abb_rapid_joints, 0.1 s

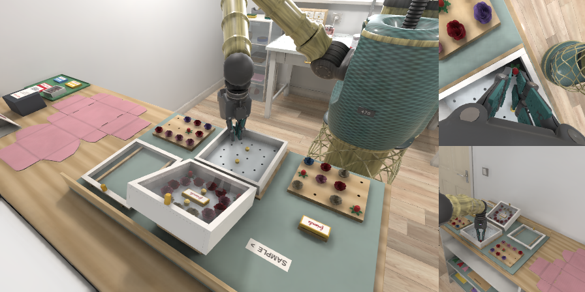R joints 150 41 27 116 -57 -67 -12, 633 -299 61, -5 -8 -100, -81 58 -1, 13. Torso joints 458. Base. Camera 1130 94 528, -56 -53 -64, -67 74 -4
MoveAbsJ [149.7,40.9,26.5,116.3,-57.4,-67.1,-11.5], vmax, fine, tool0;
g_MoveTo 12.9;
Set_torso [457.8];
Set_base [0.0,0.0,0.0];

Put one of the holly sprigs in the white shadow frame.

MoveAbsJ [149.2,40.7,26.4,116.4,-57.7,-66.4,-11.3], vmax, fine, tool0;
g_MoveTo 12.6;
